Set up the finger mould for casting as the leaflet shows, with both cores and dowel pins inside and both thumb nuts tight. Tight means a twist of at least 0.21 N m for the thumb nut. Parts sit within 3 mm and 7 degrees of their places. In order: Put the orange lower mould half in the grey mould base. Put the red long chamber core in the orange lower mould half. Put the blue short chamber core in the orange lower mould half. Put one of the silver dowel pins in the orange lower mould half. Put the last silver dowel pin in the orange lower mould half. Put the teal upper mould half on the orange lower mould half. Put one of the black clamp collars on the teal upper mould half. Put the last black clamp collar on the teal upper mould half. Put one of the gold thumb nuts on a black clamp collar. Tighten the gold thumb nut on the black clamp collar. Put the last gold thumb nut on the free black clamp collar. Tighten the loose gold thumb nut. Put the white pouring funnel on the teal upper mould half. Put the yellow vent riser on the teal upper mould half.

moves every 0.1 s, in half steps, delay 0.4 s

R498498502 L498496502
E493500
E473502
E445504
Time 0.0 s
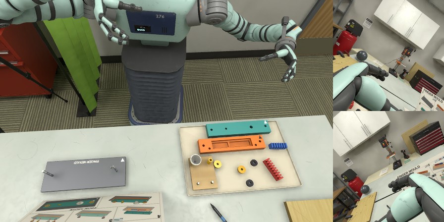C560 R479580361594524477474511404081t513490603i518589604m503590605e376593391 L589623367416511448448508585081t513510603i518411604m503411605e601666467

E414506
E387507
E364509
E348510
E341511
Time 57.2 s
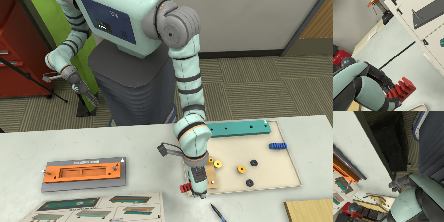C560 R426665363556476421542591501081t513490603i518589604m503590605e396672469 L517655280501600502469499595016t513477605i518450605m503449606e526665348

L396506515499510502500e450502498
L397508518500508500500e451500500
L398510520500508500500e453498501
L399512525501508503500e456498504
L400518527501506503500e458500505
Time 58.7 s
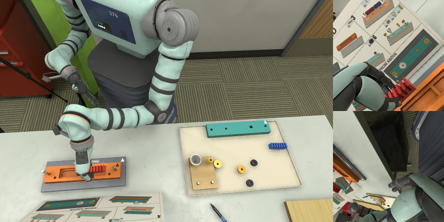C560 R425665363556475421542591501081t513490603i518589604m503590605e396671469 L436674296501600501489499599015t513477605i517449606m503449605e492664349

L502502501
hold
hold
hold
hold
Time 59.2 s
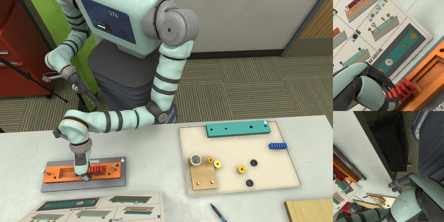C560 R426665363556475421542591501081t513490603i518589604m503590605e396671469 L434681297501600502490498599015t513477605i517449606m503449605e494665349

L504498499
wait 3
L503498503492502504500e524498485
L506500506485504508500
L508502509482504509500
L506502508482502509500
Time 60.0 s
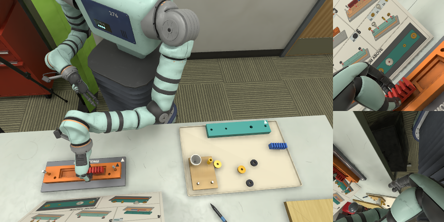C560 R426665363556475421542591501081t513490603i518589604m503590605e396671469 L435681297501600502490498599015t513477605i517449606m503449605e495665349

L504502508478502507500
L501504509477500505500
L502506507484500503500
L501506503e511496493
L504504499
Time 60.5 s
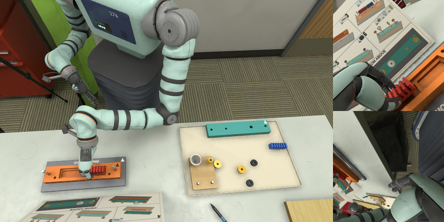C560 R426665363556475421542591501081t513490603i518589604m503590605e396672469 L435682298493599484492515599015t513477605i517449606m503449605e505666347

hold
L501500503502500494500
L499500504502500488500
L497500503503500491500
L499500504505498497500
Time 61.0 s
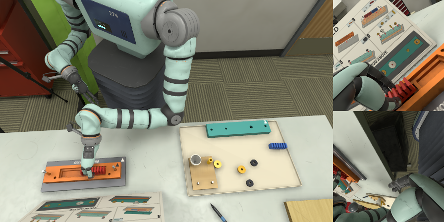C560 R426665363556475421542591501081t513490603i518589604m503590605e396672469 L436684298492597478492522597015t513477605i517449606m503449605e508666347

L502498501515500501500
L501498496522500503500
L503500492525500502500t500488497i500509497m501503499
L502500494521500501500
L499500497512500502500
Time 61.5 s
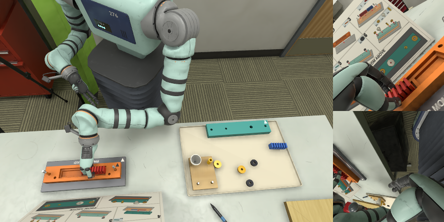C560 R426665363556475421542591501081t513490603i518589604m503590605e396672469 L436685299498599484493516599015t513477605i517449606m503449605e505666348

L501500498
L502500501
L502500501
hold
hold
